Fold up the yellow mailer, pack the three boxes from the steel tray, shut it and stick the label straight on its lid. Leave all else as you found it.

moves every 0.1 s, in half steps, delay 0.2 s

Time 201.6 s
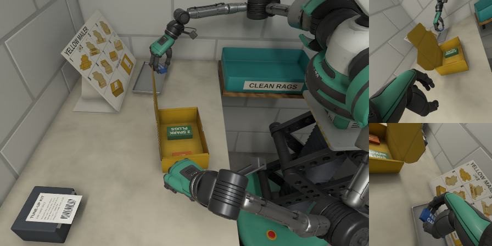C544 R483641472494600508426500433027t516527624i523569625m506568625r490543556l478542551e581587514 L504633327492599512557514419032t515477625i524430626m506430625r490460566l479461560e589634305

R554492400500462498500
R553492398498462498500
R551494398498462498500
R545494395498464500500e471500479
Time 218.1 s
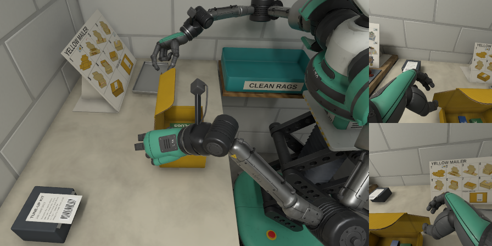C544 R486617439483575436403500526032t515523624i523570625m506570626r490540566l478539559e585592515 L485617352483574565597500525032t515477625i524430626m506430625r490459566l479461559e584630302

R490526480t500505500i500495500m500494500 L490526524m500504500
R487532476t500505500i500494500m500495500 L490530531t500495500i500506500m500504500
R490530478t500504500i500494500m500495500 L490530531t500495500i500506500m500504500
R493518485t500504500i500494500m500494500 L494518520i500506500m500504500
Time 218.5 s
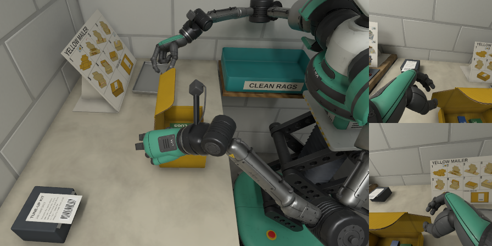C544 R484620436483575436403500526022t515528624i524565626m506564625r490540566l478539559e583594513 L484620355483574565597500525022t515471625i524435626m506434625r490459566l479461559e584632304

Rt500505500i500494500m500495500e495496497 Lt500495500i500506500m500504501
Rt499505500i500494500m500495500 Lt500495500i500506500m500504501
Rt499505500i500494500m500494500 Lt500495500i500506500m500505500
Rt500505500i500494500m500495500 Lt500495500i500506500m500506500
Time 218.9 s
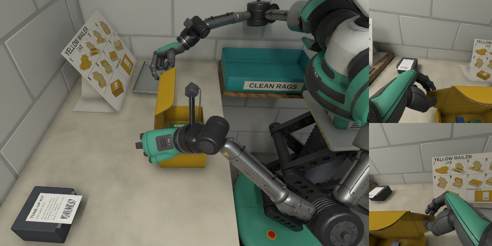C544 R483623434482575436403500526008t515534625i524557626m506557625r490540566l478539559e582595512 L483623358483574565597500525009t515465625i524443626m506439626r490459566l479461559e583632306

R500502500t500502499i500498499m500499499 Lt500495500m500506500
Rt501506498i499498498m500499498r500500499 Lt500495500i500502499m500506500
Rt501511496i498497498m499496497r500500497l501500497 Lt500496498i499505498m500502498
Rt501514495i498495498m499494497 Lt501491496i498507497m500503497r500500499l500500499
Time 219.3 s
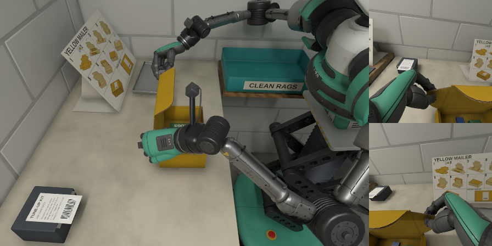C544 R483624434483575436403500526002t515536625i524551625m507554625r490540566l478539559e582595512 L483623358483574565597500526001t515461625i524447626m506444626r490459566l479461559e584632306

Rt501512496r500500497 Lt502485494i497509497m500506496r500500497l500500497
Ri499495498m500493497r500500497l501500498
Rl501500498 Lr500500497
Rr500500497l500500498 Lr500500497l501499498
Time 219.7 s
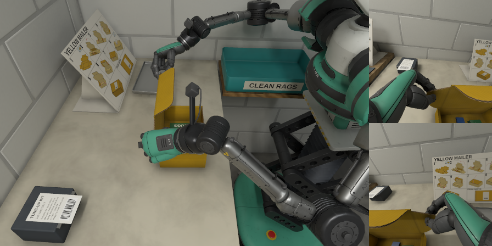C544 R483624433483575436403500526000t515538624i523551625m506554625r490540563l479539556e582595512 L483623358483574565597500525000t515460624i524448626m506445625r490459564l479461557e584632306

Rt501512496r500500497l500500498 Ll501499498
Lr500500497l501499498
R501500504r500501497l500501498 Lr500500497l500500498
L500498498
Lr500499497l500500498
